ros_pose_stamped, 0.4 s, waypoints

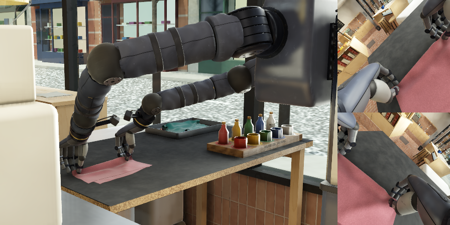R 609 159 20, 2 0 -100, 99 17 2, 0, tips 16 42 122, 21 57 124, 5 57 124, -13 54 121, -28 56 110. L 604 356 19, 5 -1 -100, -98 21 -5, 0, tips 16 -41 122, 21 -55 124, 4 -56 124, -13 -52 122, -28 -54 109. Base. Camera -577 1108 430, 71 -69 -17, -70 -72 0
right_pose: {position: {x: 0.6095, y: 0.1589, z: 0.0202}, orientation: {x: 0.644, y: 0.765, z: 0.005, w: 0.006}}
right_gripper: {position: 0.0002}
right_thumb: {thumb_x: 0.0158, thumb_y: 0.0419, thumb_z: 0.1222}
right_index: {index_x: 0.0209, index_y: 0.0566, index_z: 0.1243}
right_middle: {middle_x: 0.0045, middle_y: 0.0575, middle_z: 0.1240}
right_ring: {ring_x: -0.0127, ring_y: 0.0543, ring_z: 0.1215}
right_little: {little_x: -0.0276, little_y: 0.0559, little_z: 0.1096}
left_pose: {position: {x: 0.6044, y: 0.3561, z: 0.0193}, orientation: {x: -0.629, y: 0.777, z: -0.019, w: 0.018}}
left_gripper: {position: 0.0000}
left_thumb: {thumb_x: 0.0159, thumb_y: -0.0407, thumb_z: 0.1223}
left_index: {index_x: 0.0211, index_y: -0.0550, index_z: 0.1242}
left_middle: {middle_x: 0.0040, middle_y: -0.0561, middle_z: 0.1242}
left_ring: {ring_x: -0.0128, ring_y: -0.0524, ring_z: 0.1217}
left_little: {little_x: -0.0279, little_y: -0.0542, little_z: 0.1092}
base: {forward: 0.0000, left: 0.0000, turn_left: 0.000}

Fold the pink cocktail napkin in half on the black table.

right_pose: {position: {x: 0.6093, y: 0.1588, z: 0.0203}, orientation: {x: 0.645, y: 0.764, z: 0.005, w: 0.007}}
right_gripper: {position: 0.0000}
right_thumb: {thumb_x: 0.0159, thumb_y: 0.0441, thumb_z: 0.1214}
right_index: {index_x: 0.0207, index_y: 0.0537, index_z: 0.1234}
right_middle: {middle_x: 0.0045, middle_y: 0.0575, middle_z: 0.1242}
right_ring: {ring_x: -0.0127, ring_y: 0.0549, ring_z: 0.1215}
right_little: {little_x: -0.0275, little_y: 0.0563, little_z: 0.1097}
left_pose: {position: {x: 0.6025, y: 0.3565, z: 0.0196}, orientation: {x: -0.629, y: 0.777, z: -0.014, w: 0.018}}
left_thumb: {thumb_x: 0.0162, thumb_y: -0.0432, thumb_z: 0.1213}
left_index: {index_x: 0.0210, index_y: -0.0531, index_z: 0.1237}
left_middle: {middle_x: 0.0040, middle_y: -0.0556, middle_z: 0.1240}
left_ring: {ring_x: -0.0128, ring_y: -0.0528, ring_z: 0.1217}
left_little: {little_x: -0.0279, little_y: -0.0551, little_z: 0.1092}
base: {forward: -0.0001, left: 0.0000, turn_left: 0.000}
